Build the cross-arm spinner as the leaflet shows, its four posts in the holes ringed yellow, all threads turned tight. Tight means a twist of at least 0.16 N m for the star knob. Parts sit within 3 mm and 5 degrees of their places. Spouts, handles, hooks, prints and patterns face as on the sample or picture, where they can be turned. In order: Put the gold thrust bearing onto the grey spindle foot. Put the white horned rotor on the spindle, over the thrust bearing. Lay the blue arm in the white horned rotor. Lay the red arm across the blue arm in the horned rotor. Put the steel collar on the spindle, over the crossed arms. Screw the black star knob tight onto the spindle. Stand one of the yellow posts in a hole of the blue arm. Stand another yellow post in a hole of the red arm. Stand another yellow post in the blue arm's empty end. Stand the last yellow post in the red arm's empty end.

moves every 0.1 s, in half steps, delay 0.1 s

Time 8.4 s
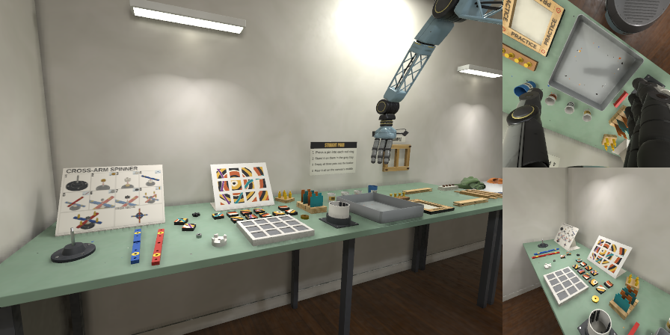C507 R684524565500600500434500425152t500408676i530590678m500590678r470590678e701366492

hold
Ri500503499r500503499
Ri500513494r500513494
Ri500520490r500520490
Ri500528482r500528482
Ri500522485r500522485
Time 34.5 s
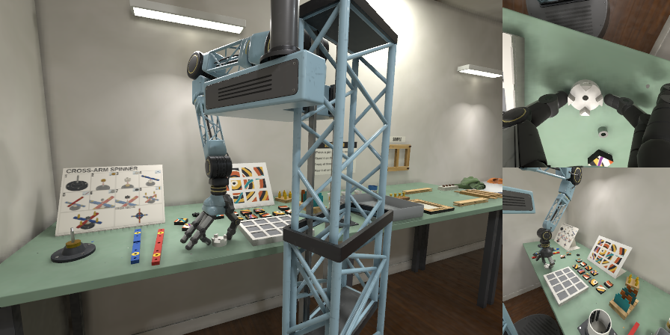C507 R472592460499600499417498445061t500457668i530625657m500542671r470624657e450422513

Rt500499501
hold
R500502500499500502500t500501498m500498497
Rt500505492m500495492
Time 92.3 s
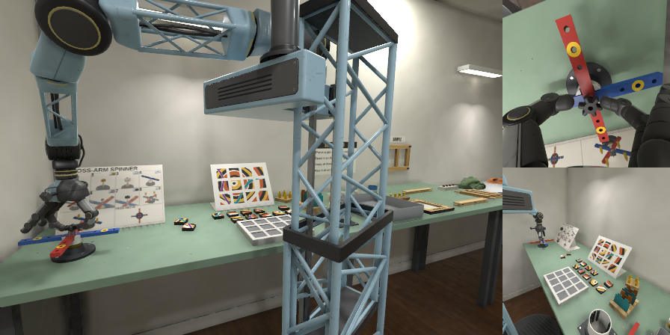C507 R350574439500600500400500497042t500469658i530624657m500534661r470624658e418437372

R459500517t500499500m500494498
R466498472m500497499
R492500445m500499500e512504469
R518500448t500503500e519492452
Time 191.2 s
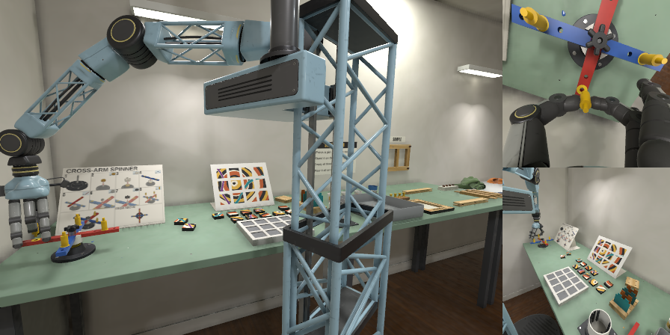C507 R328570427503600499566497425011t500480657i530597676m500515659r470595676e411423441

R497506510497500500500
R500506503
R501506498
R500506497
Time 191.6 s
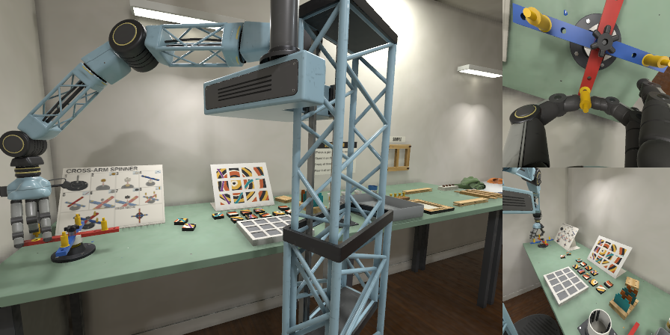C507 R328571429503600497566496425011t500480657i530597676m500515659r470595676e411425443

R498506499i500499500m500476485
hold
R500502500
R498502499i500499500
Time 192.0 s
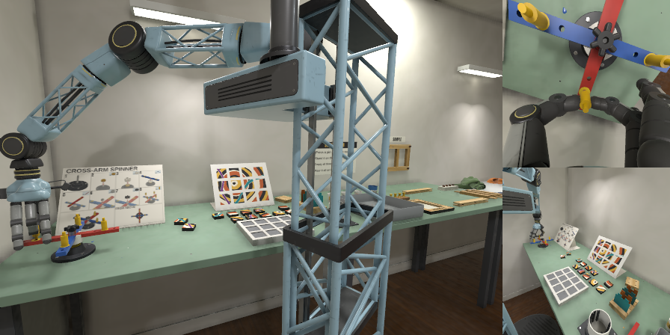C507 R327572428503600497566496425011t500480657i530596676m500515660r470595676e411427443

R498504499
R500504500
R502506501
R502506501
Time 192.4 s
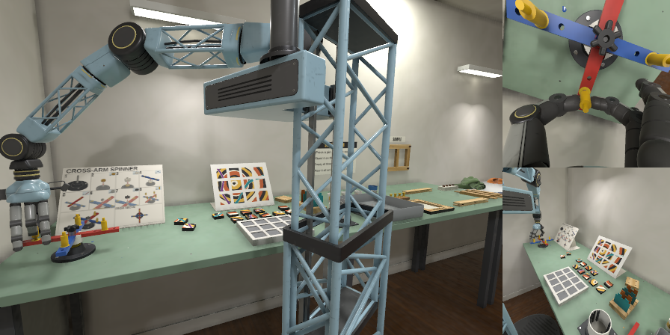C507 R327573428503600497566496425011t500480657i530595676m500515660r470595676e411427443

R502508501
R502510501
R502514501
R502514501
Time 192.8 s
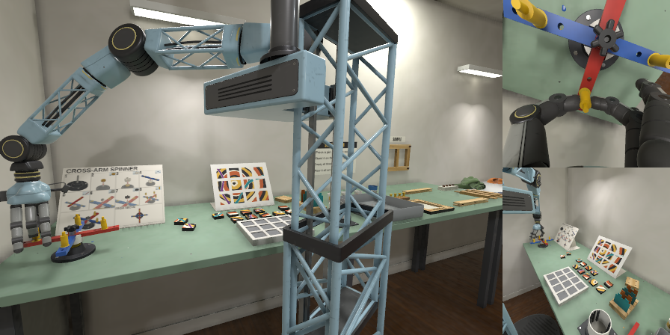C507 R327575428503600497566496425011t500480657i530595676m500515659r470595676e411429443

R503516500
R503516500
R503516500
R503516500
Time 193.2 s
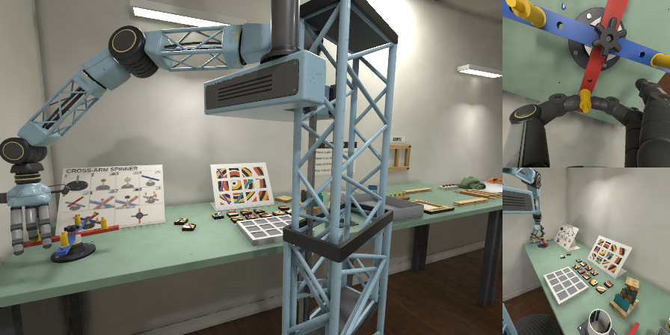C507 R327576429503600497566496425011t500480657i530595676m500515659r470595676e411430442

hold
hold
R503504500
R503496500
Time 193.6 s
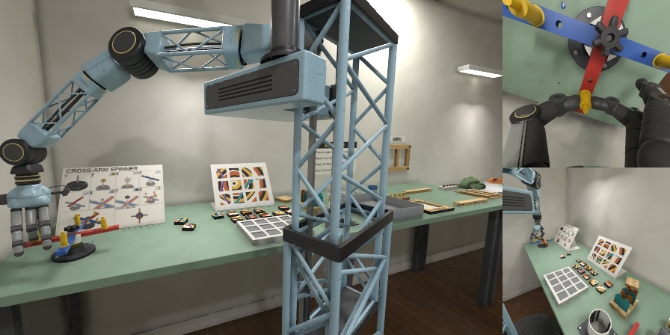C507 R327577428503600497566496425011t500480656i530595676m500515659r470595676e411431442

R502494501
R500492503500502500500
R498494509500512500500e500496500
R492496517500522500500e500500497
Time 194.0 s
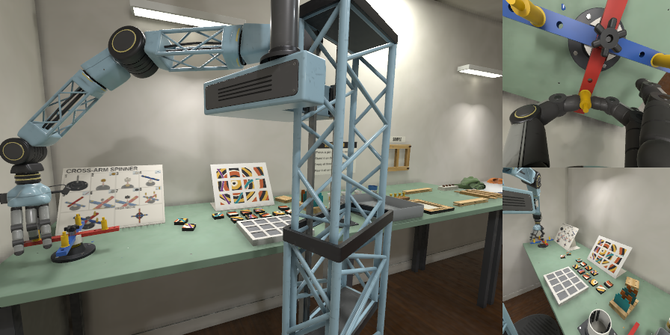C507 R327576429503600497566496425011t500480657i530595676m500515660r470595676e411430442

R490498525500534500500e500504503
R490500535500542500500e500506503
R491498544500550500500
R495500546500556500500
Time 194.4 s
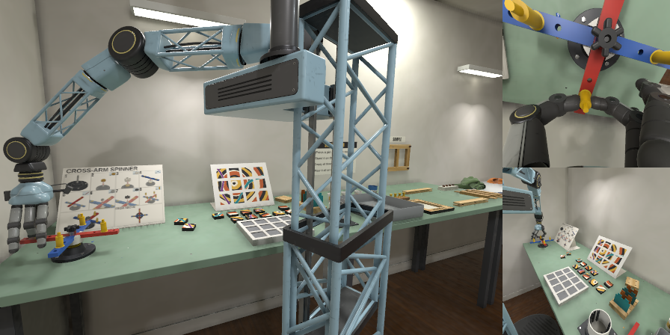C507 R325576433503600497547496412011t500480657i530595676m500515660r470595676e411430443

R501498551500562500500
R506498555500566500500
R513498555500568500500
R518500555502570501500
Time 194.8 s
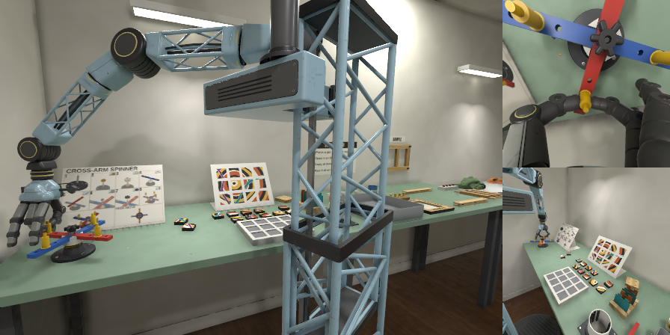C507 R325576444501600496506496400011t500480657i530595676m500515660r470595676e411430445

R526500551502568501500
R532498547500566500500
R535498543500564500500
R537498537500560500500
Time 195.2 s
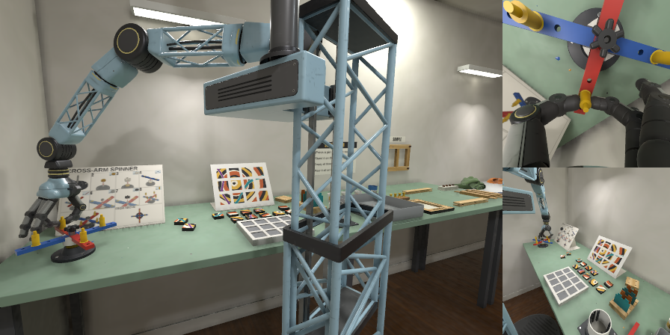C507 R329576454498600496458496409011t500480657i530595676m500515660r470595676e412425448

R535498527500554500500
R533498520500546500500
R529500515501538498500
R523498510501528498500
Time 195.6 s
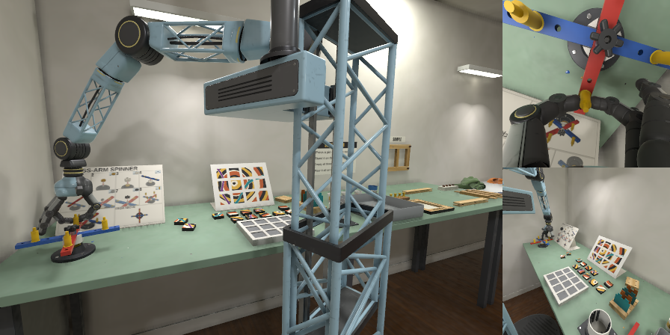C507 R337576460497600497426496433011t500480657i530595676m500515660r470595676e413419448

R514500505500516500500
hold
hold
hold
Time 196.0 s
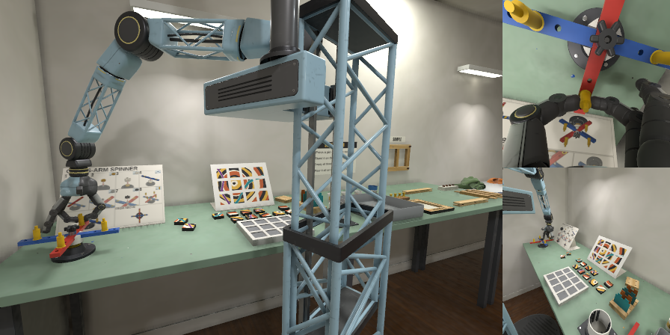C507 R340576462496600498417496444011t500480657i530595676m500515660r470595676e413417448

hold
hold
R503498500
hold
hold
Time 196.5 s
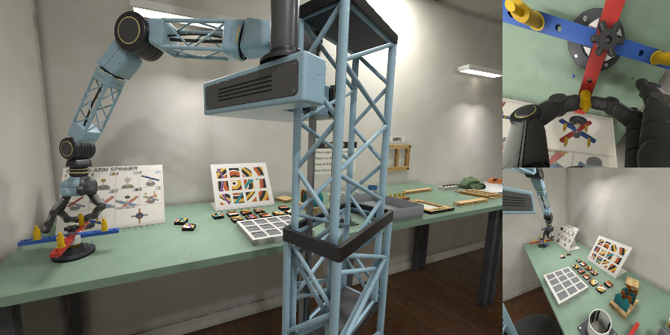C507 R340576462497600498418496444011t500480657i530595676m500515660r470595676e413416448

hold
R503500500500502500500
R506500499500506500500
R506498499
R503498500
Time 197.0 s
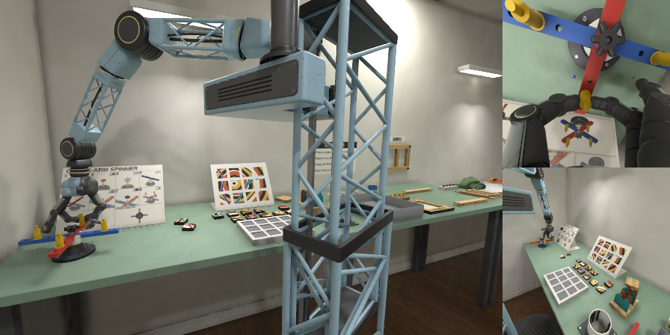C507 R340576462497600498416496446011t500480657i530595676m500515660r470595676e413416447

R498496499500496500500
R495496496500494500500
R495492496500494500500
R497492498
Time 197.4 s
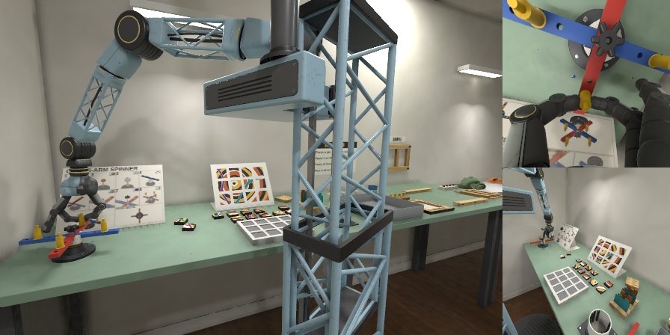C507 R340575462497600498417496444011t500480657i530595676m500515660r470595676e413416447

R498492499
hold
hold
Rm500476483
Rt500510495m500481488
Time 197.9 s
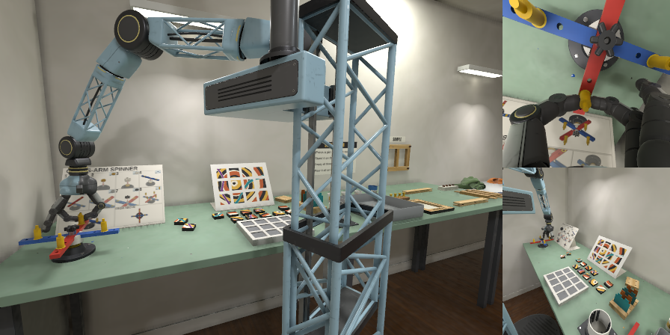C507 R339574462497600498418496443011t500480657i530595676m500514660r470595676e413416447

R501500498t500503499m500493497
R501504498t500499500m500499500
R503506500m500501500
R502506501t500499499
Rm500500499
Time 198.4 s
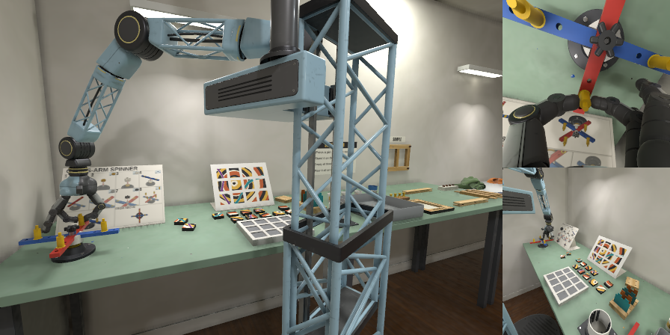C507 R339575462497600498418496443015t500478658i530595676m500516661r470595676e413416447

Rt500497499m500502499
Rt500493500i500510495m500508499r500510495
Rt500490501i500519489m500513499r500519489
Rt500493501i500520488m500509500r500520488
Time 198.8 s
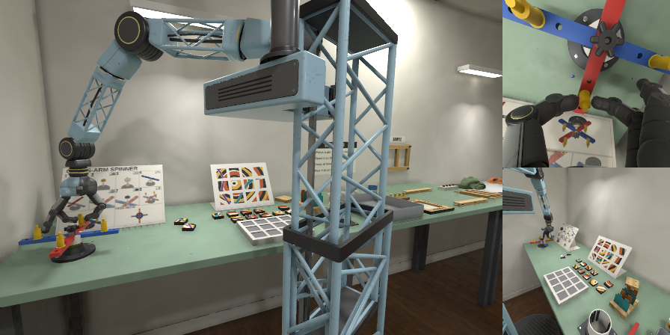C507 R339576462497600498418496443023t500474657i530599674m500520660r470600674e413417448

Rt500498501i500519487r500518488
Rt500501500i500513491m500500501r500511492
R502500501i500509493r500508494
Rr500504496
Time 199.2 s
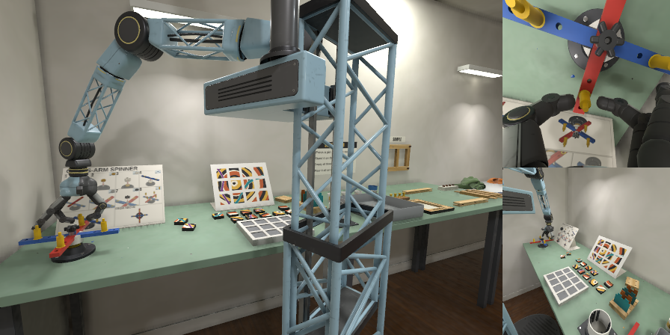C507 R339576462497600498418496443033t500470658i530622659m500527660r470621660e413417448

Rr500503497
hold
hold
R500474500
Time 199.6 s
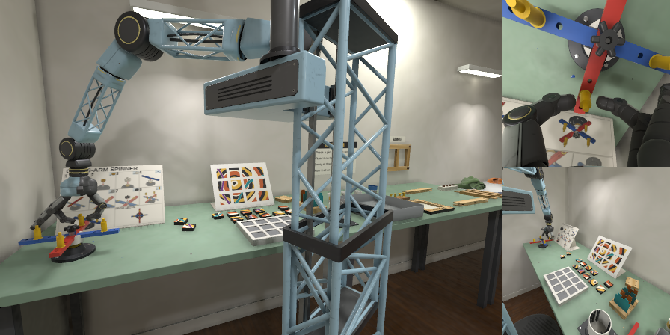C507 R340576462497600498418496443032t500471658i530624657m500527661r470624657e413417448

R501446498501500498500
R502412494502500497500
R505398486e514418473
R505390481501500496500
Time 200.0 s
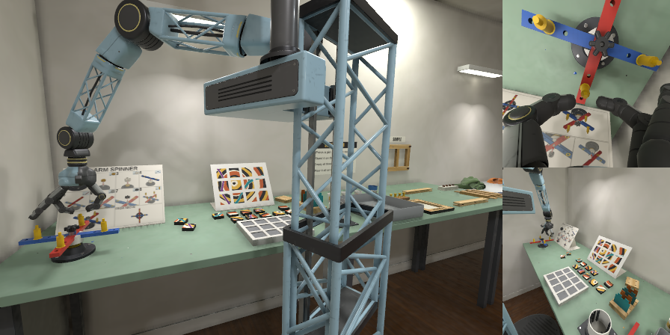C507 R340563461498600499418498443032t500471658i530624657m500527661r470624657e414408446

R510396477502500494500
R509416479
R506442482
R503472492
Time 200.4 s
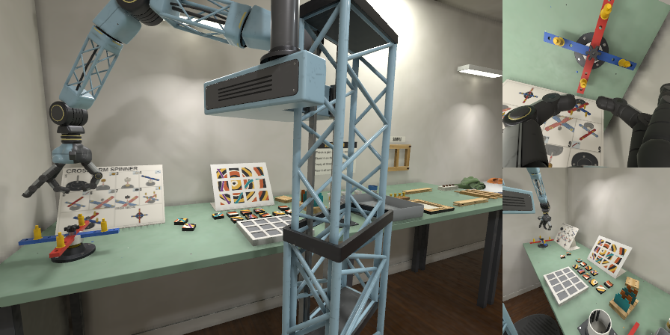C507 R342544457500600500418500443032t500471658i530624657m500527661r470624657e419391440

hold
hold
hold
hold
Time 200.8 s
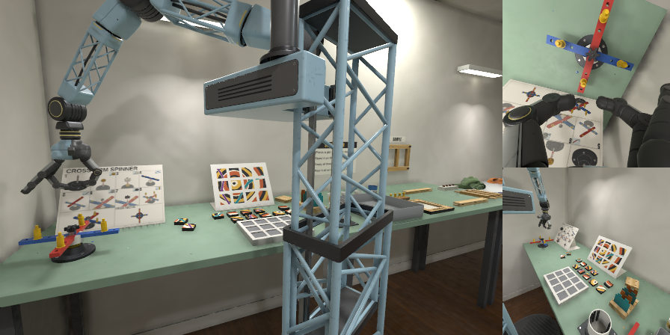C507 R342542456500600500418500443032t500471658i530624657m500527661r470624657e420389440

hold
hold
hold
hold
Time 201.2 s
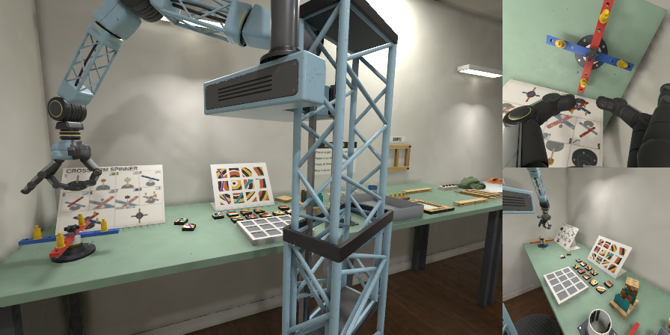C507 R342542456500600500418500443032t500471658i530624657m500527661r470624657e419389440

hold
hold
hold
hold
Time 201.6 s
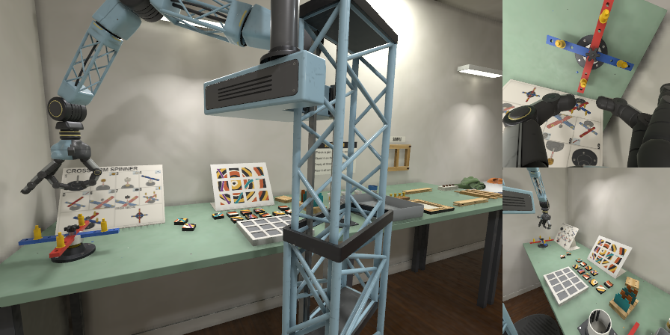C507 R342542456500600500418500443032t500471658i530624657m500527661r470624657e419389440

done
